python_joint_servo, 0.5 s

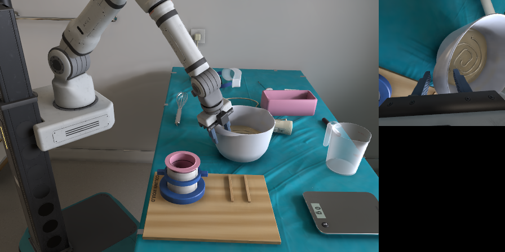R joints 67 38 105 36 34 -5, 348 -490 116, 37 0 -93, 93 -3 37, 50. Torso joints 490. Base. Camera -373 -1160 701, 57 66 -49, 76 -65 2
arm.servo_j([1.171, 0.658, 1.825, 0.636, 0.600, -0.094])
arm.gripper.move(0.050)
torso.move(0.490)
base.move(0.000, 0.000, 0.000)

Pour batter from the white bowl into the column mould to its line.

arm.servo_j([1.144, 0.742, 1.806, 0.704, 0.538, -0.148])
